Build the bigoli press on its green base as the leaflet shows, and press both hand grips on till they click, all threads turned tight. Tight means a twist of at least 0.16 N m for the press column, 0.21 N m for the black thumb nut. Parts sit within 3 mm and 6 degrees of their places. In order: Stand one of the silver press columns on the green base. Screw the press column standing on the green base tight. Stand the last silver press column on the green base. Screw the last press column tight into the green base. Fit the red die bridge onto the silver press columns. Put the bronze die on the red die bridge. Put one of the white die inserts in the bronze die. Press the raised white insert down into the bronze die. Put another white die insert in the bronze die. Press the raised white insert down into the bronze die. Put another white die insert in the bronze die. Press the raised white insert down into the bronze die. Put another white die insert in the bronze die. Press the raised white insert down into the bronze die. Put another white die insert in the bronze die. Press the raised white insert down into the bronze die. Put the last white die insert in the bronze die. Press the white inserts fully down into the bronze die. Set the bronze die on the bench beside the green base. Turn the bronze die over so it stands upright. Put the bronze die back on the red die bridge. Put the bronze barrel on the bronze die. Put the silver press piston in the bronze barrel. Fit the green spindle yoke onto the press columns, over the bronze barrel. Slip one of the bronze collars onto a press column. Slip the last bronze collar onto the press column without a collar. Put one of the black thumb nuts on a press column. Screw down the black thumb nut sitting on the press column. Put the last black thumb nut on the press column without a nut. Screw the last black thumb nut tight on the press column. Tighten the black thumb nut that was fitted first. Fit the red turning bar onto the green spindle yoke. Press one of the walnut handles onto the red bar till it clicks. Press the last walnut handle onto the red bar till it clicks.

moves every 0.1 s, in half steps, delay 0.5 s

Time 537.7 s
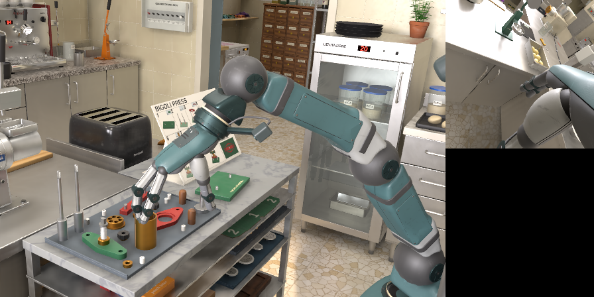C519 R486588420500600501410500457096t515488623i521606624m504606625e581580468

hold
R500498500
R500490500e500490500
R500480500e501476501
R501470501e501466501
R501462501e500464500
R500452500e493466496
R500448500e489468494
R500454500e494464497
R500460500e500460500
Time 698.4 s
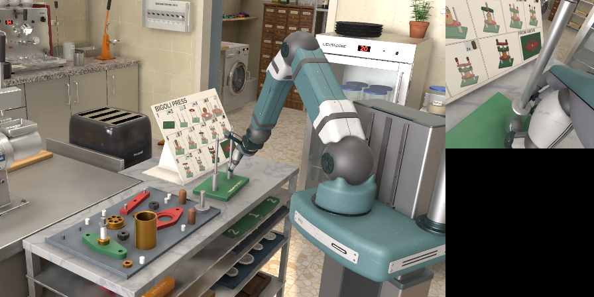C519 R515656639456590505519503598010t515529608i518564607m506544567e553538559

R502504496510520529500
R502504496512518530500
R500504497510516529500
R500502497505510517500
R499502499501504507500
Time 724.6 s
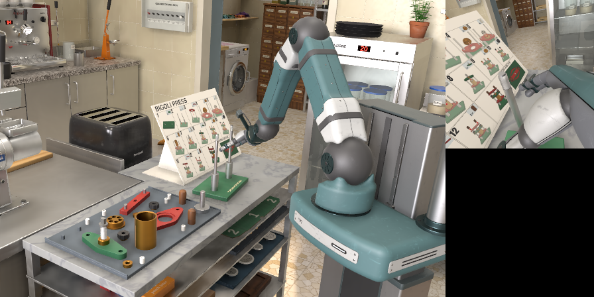C519 R514631639428561533546507588096t515488623i524606624m506606625e557526549

R455500432494474479500t500500501i500501500m500499500
R455518429494472479500t500510502i500494501m500493500
R454524431496472479500t500501500i500499500m500499500
R455526432496470479500t500511502i500493501m500494501
R455524435496470479500t500495499i500502500m501500500
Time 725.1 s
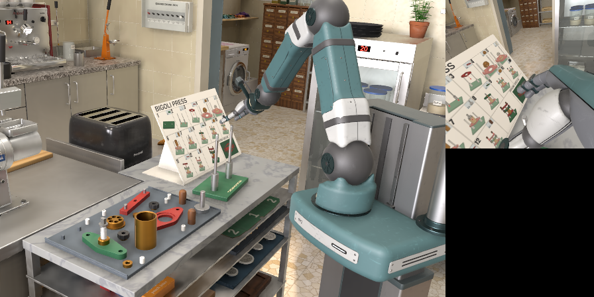C519 R511607633430566527541506591091t515493624i524598625m506602625e562514531

R457524436498470480500t500496499i500503500m500501500
R458524438499470482500i500504499m500502500
R461522441502470482500
R461522441502468482500
R462522442502468482500
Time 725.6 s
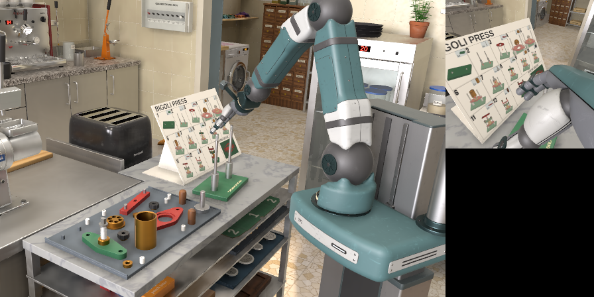C519 R500611614441581507518504598080t515500626i524595626m506597625e561512524

R464520444503468483500
R464520444505468485500
R464520444506468486500
R466520447506468486500
R468518448506468486500
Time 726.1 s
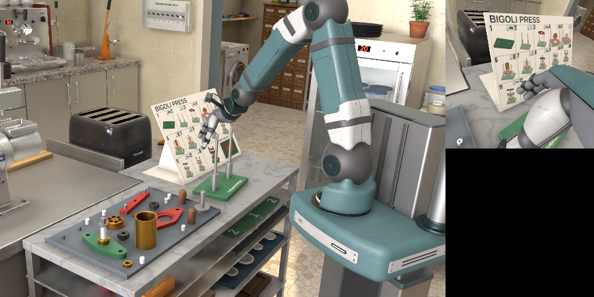C519 R490618597457590493489503599086t515497625i524597625m506597626e558512521

R466518449507468487500
R465518448509468489500
R468520448509468489500
R469520450509468489500
R469524450510466490500
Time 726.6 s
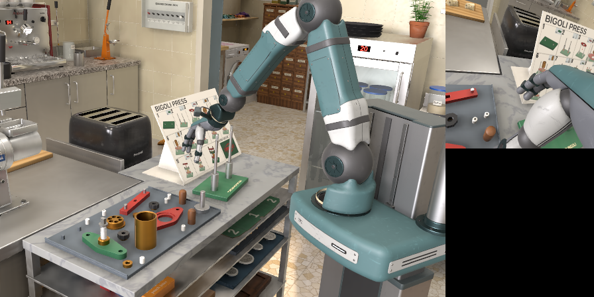C519 R482624583475596487460502592086t515497625i524597625m506597626e554512519

R470530448510466490500
R470542448512468492500
R472560450510468493500
R476574460509474495500
R482584473506484497500
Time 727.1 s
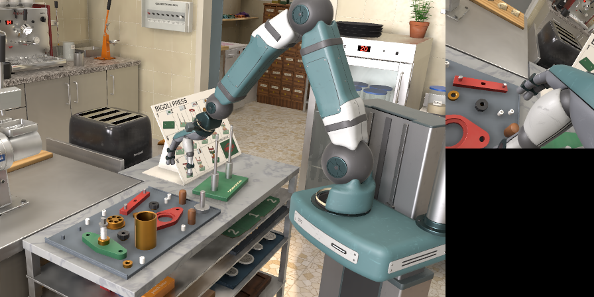C519 R474629570490599490434501575086t515497625i524597625m506597626e549513518

R491576484503492500500
R496554493
R500528497
R501510499500500500500
hold
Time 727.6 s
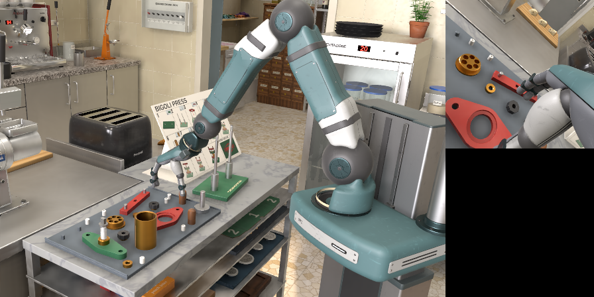C519 R468643557500600499415500553086t515497625i524597625m506597626e538519520

hold
R500514500
R500530500
R499536499
R500532497
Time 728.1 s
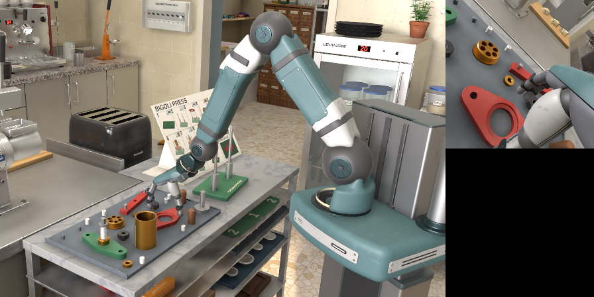C519 R467656556500600500413500550086t515497625i524597625m506597626e529525524

R501518499
hold
hold
Rt500504500i500495500m500495500
hold
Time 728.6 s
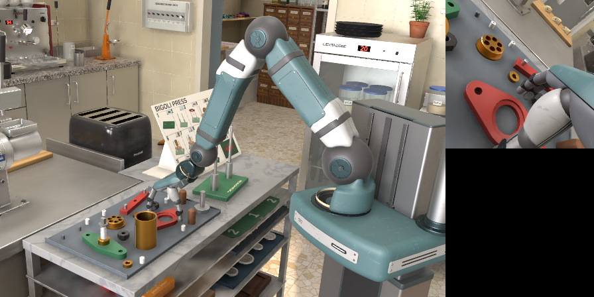C519 R466661555500600500413500550086t515497625i524597625m506597626e526529526

Ri500495500
Rt500503500i500495500m500495500
Rt500503500i500495500m500495500
Rt500503500i500495500m500495500
Rt500503499i500500501m500495500
Rt500498499m500495500
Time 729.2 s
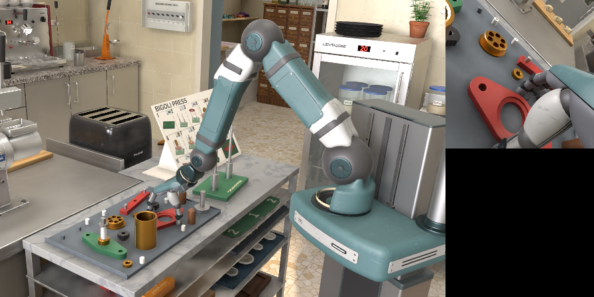C519 R467663555500600500413499550080t515500625i524593625m507595625e525530526

Rt500498500m500495500
Rt500506501i500496500m500498500
Rt500514501i500493500m500494500
Rt501519500i499491500m500492500
hold
Rm500491500
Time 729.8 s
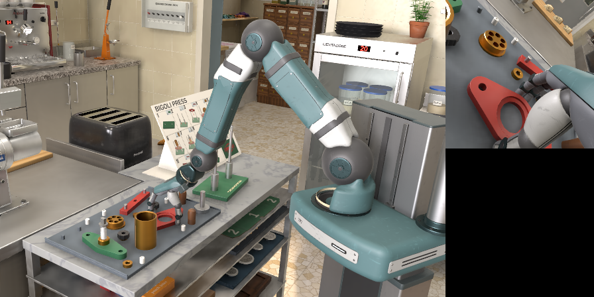C519 R467663555500600500413500550074t515502624i524591626m507590625e525530527

Rm500491499
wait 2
R500488500
R499470501
R495446510
R495424518500502500500
R495414524500504500500
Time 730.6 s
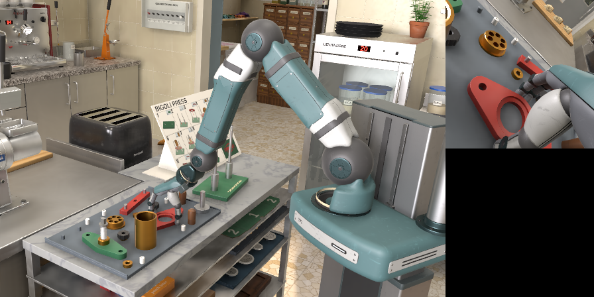C519 R467663555500600500413500550070t515504625i524589626m507589625e525530526

R494412525500504500500
R492418524500504500500
R495428521500504500500
R498450516
R498468510500502500500
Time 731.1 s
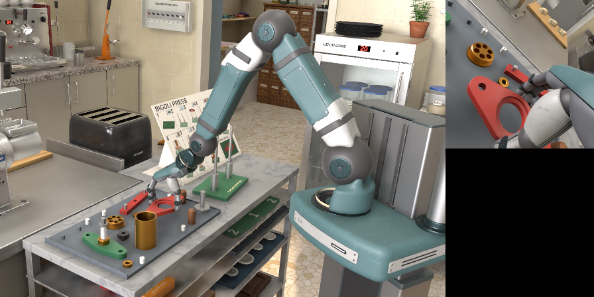C519 R466651558500600500414500551070t515504625i524589626m507589625e531524524

R498484504
hold
hold
hold
B498500501
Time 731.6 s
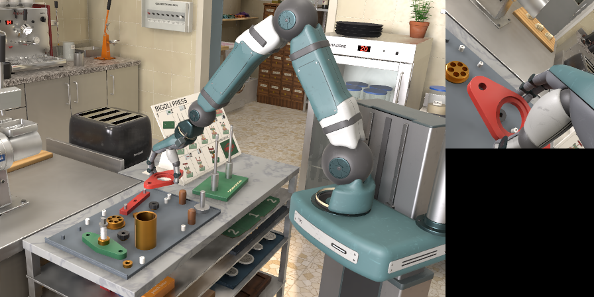C519 R465633563500600500415500553070t515504625i524589626m507589625e542517519

B492500503
Rt499516500 B484500506
B475500509
B466500512
B458499515
